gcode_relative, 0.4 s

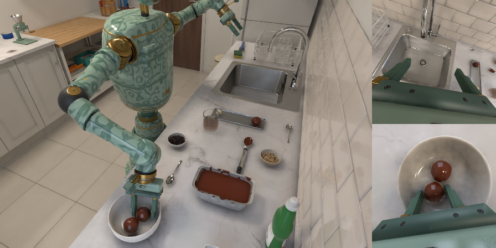R 397 -653 21, 10 -42 -90, -97 -24 0, 55. L 417 381 330, 71 6 -70, 8 -100 0, 110. Base. Camera 687 -973 716, -31 72 -62, 91 40 0

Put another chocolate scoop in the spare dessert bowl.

T1 G91 G1 X0.2 Y-0.1 Z13.1
